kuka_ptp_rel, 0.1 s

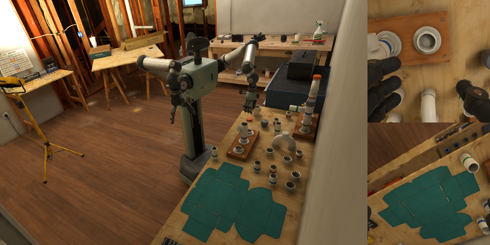R joints 11 136 -1 108 -74 42 31, 404 -496 401, 16 -1 -99, 14 99 1, 126, tips 0 -75 145, 23 74 147, 0 74 147, -23 74 147. L joints 126 9 -117 91 -67 34 86, 542 23 253, 1 -3 -100, -11 99 -3, 61, tips 0 40 145, 23 -38 146, 0 -38 146, -23 -39 146. Torso joints 711. Base. Camera 1309 -1167 1102, -67 50 -55, 66 74 -13

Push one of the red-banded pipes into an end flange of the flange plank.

R: PTP_REL {A1 0.05, A2 0.00, A3 -0.02, A4 0.02, A5 -0.01, A6 0.00, A7 -0.01}
L: PTP_REL {A1 0.28, A2 3.87, A3 -1.63, A4 3.92, A5 0.88, A6 -1.76, A7 -2.71}
L: GRIP(60.1)
